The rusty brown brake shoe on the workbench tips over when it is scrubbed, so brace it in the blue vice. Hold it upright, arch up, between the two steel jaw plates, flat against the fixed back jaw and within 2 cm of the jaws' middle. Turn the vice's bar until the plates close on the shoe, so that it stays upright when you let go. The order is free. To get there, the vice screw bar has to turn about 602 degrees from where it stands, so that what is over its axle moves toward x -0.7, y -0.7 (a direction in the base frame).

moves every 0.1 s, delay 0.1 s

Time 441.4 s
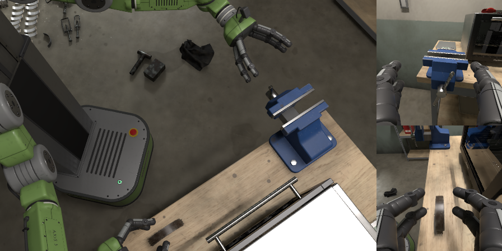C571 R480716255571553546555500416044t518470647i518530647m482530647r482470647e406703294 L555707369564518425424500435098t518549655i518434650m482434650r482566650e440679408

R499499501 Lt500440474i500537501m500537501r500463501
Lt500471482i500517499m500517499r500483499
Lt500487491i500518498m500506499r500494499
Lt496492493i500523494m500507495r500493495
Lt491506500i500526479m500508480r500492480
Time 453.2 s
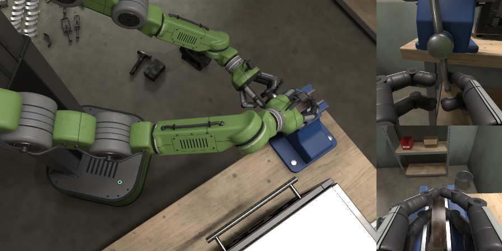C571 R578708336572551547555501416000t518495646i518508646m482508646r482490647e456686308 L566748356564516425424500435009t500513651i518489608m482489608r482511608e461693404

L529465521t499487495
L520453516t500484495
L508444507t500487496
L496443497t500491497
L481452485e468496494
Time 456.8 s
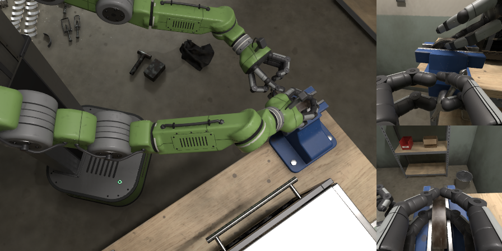C571 R578708337572551547554501416000t518495646i518508646m482508646r482491647e456686309 L567720355565517425424500435000t501503648i518489608m482489608r482511608e452688405

L485502490
L479506486t499500501
L476511483
L477519484t500503501
L479526485t500504501
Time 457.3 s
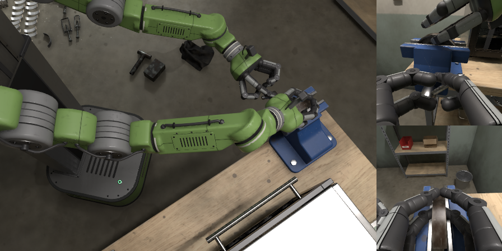C571 R578708337572551547554501416000t518495646i518508646m482508646r482491647e456686309 L559723350565517426425500434000t500497647i518489608m482489608r482511608e446690404

L485532489
L492535494t499506502
L500535500
L505535504t498504500
L510530508
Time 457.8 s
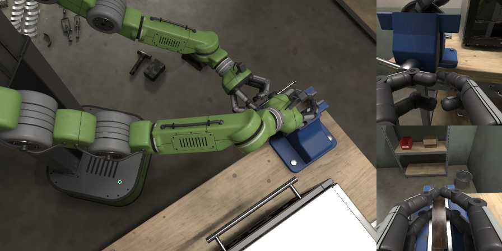C571 R578708336572551547554501416000t518495646i518508646m482508646r482491647e456686309 L556739346564516425424500435000t501503649i518489608m482489608r482511608e445695403

L513524511t498500499
L515517512t497499499
L514512512t498497498e526493502
L513507511t498495498
L511504510
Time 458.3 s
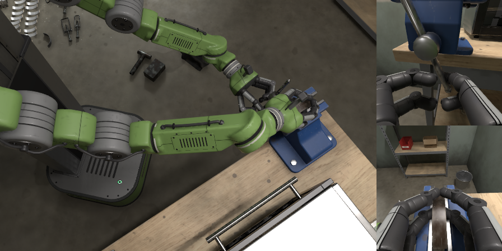C571 R578708336572551547554501416000t518495646i518508646m482508646r482491647e456686309 L563748351564516425424500435002t500507649i518489608m482489608r482511608e457696403

L506502508t499495498
Lt499494497
hold
Lt499494497
Rt500502499 L499499504t499494497
Rt500494501i500504500m500503500r500498499 L492497503t499496498
Rt500478502i500519502m500518502r500483501 L484494501t499497498
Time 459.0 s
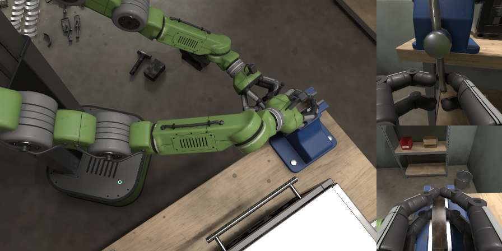C571 R578708336572551547554501416000t518495646i518508646m482508646r482491647e456686309 L566749351564517425424500435000t500502647i518489608m482489608r482511608e462694403

Rt500472501i500530501m500529501r500472500 L477493506t499499499
Rt500471500i500528500m500532501r500470501 L474493513t499502500
Rt500483499m500530499r500474499 L477491521
R499501500m500523498r500489499 L483487524t500504502
R500501499500500500500m500517499r500498500 L491478524t500502502
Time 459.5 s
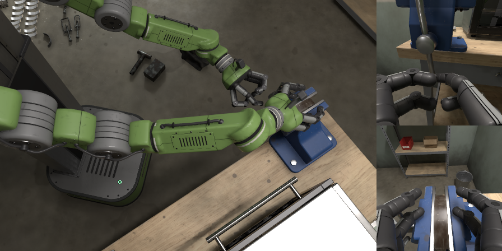C571 R577707337572551547554501416059t518462647i518537647m482534646r482462647e456686309 L556746356565517426425500434000t499500645i518489608m482489608r482511608e448697405

R500501497 L496468520
R500500498t500501500i500499500r500503500 L498462519t501499500
Rm500503501 L498461519t501498500
R499499500m500495501r500505500 L498462519
R498499499m500490501r500505500e501500500 L498463518t500499500e495487503
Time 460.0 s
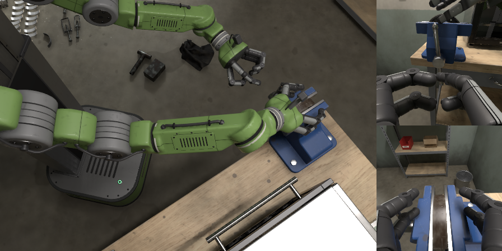C571 R578708337572552547554501416063t518461647i518540647m482550645r482457647e456686309 L553731367565517426425500434000t500501647i518489608m482489608r482511608e440694408

R494495496m500489501r500506500e498504498 L498468516
R488491492m500489501 L499475512
R481486488r500503500 L499485506
R475480485m500498500r500499500 L499492502
R472478482
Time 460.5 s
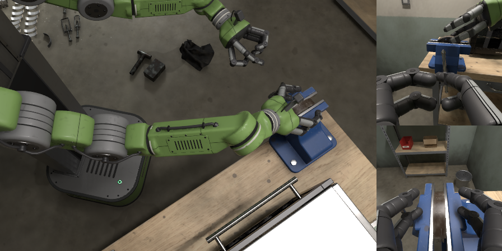C571 R574705334572551547554501416062t518461647i518539647m482538647r482463647e453688307 L553716374565517426424500434000t500500647i518489608m482489608r482511608e438689409

R471477481
R471478482m500501500
R473479483
R478482486
R483486489
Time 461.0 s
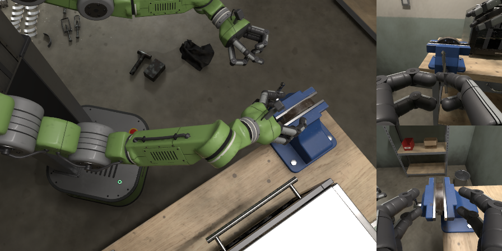C571 R559694325572551546554501416062t518461647i518539647m482539647r482461647e444693304 L553716375564517425424500435000t500500647i518489608m482489608r482511608e438689409

R490493494
hold
R498499500
hold
hold
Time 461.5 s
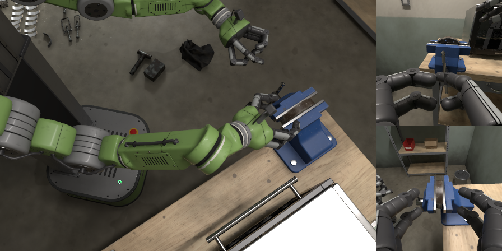C571 R555691322572551547554501416062t518461647i518539647m482539647r482461647e442693303 L553716374565517425424500435000t500500647i518489608m482489608r482511608e438689409

hold
hold
hold
hold
hold
